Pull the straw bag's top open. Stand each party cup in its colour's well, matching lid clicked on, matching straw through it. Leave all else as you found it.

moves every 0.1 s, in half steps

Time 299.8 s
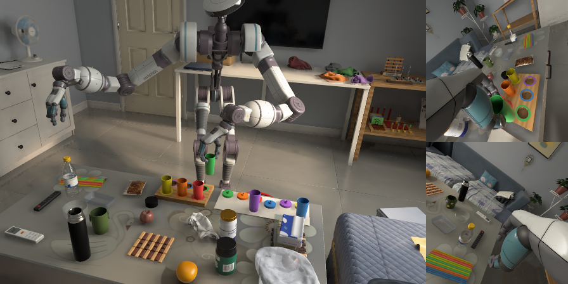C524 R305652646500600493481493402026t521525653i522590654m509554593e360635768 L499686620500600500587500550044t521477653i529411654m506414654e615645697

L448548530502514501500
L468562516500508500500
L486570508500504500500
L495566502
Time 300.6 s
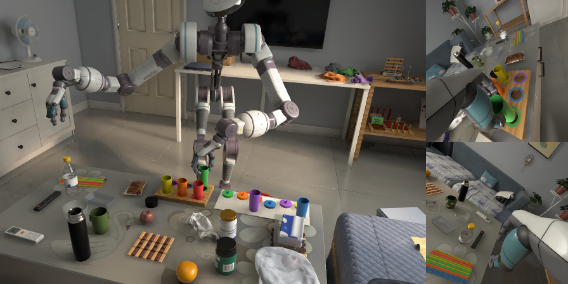C524 R305652646500600493481493402026t521525653i522590654m509554593e360635768 L493706624500600500589500545044t521477653i530411655m505413654e609651700

L500498500
hold
hold
L498506499
L498512499
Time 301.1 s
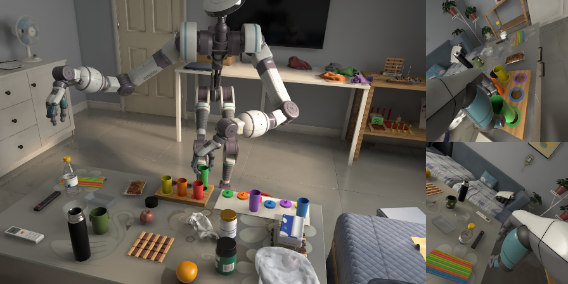C524 R305652646500600493481493402026t521525653i522590654m509554593e360635768 L493706624500600500589500545044t520477653i530411655m505413654e609651700

L496520499
L496526499
L496528499
L498526499
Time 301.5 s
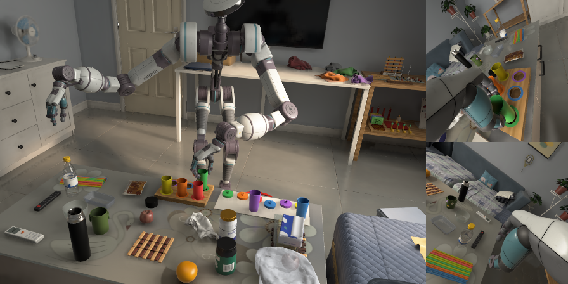C524 R305652646500600493481493402026t521525653i522590654m509554593e360635768 L492711624500600500589500545044t520477653i530411655m505413654e607653701

L500520500
L502516501
hold
hold
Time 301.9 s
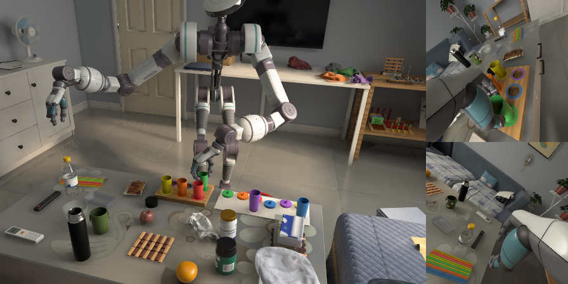C524 R305652646500600493481493402026t521525653i522590654m509554593e360635768 L493714624500600500589500545044t520477653i530411655m505413654e606654702

hold
hold
L500508500
L500514500t501492499i500506499
Lt500497500i500502500m500501500
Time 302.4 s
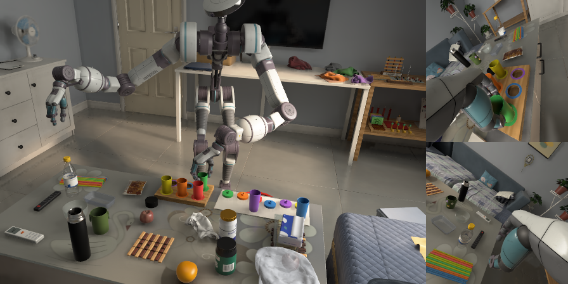C524 R305652646500600493481493402026t521525653i522590654m509554593e360635768 L493716624500600500589500545044t520477653i530411655m505413654e606654702

Lt500501500i500499500m500499500
L500502500
Lt500501500i500499500m500499500
Li500499500m500499500
Lt500503500i500497500m500497500
